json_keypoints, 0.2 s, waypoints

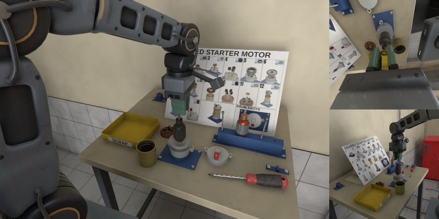R 403 -153 185, 0 0 -100, -100 8 0, 17. Base. Camera -63 -289 471, 80 32 -51, 34 -94 -6
{"arm": {"points": [403.6, -152.4, 304.7, 421.6, -154.1, 184.7, 384.5, -151.1, 184.8]}, "base": [0.0, 0.0, 0.000]}

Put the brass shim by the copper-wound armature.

{"arm": {"points": [426.2, -185.2, 320.4, 442.3, -186.6, 200.3, 408.0, -183.9, 200.6]}}
